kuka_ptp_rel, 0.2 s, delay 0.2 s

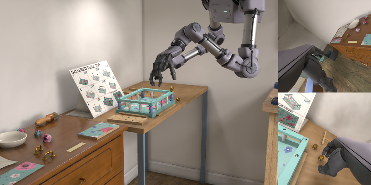R joints -32 33 99 -9 -53 81, 280 -523 101, 0 1 -100, 59 -81 -1, 35, tips 15 22 124, 23 71 125, 5 72 125, -11 40 66, -27 37 59. L joints 0 8 130 155 87 -164, 466 288 316, 12 34 -93, -88 -40 -26, 96, tips 15 12 123, 26 -105 124, 5 -106 125, -16 -106 122, -40 -102 103. Torso joints 667. Base. Camera 910 1766 604, -21 -95 -23, -98 22 -1

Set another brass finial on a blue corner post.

R: PTP_REL {A1 2.61, A2 -0.96, A3 -5.47, A4 0.31, A5 4.14, A6 -2.24}
L: PTP_REL {A1 0.00, A2 -0.23, A3 -0.03, A4 -0.14, A5 -0.09, A6 -0.09}
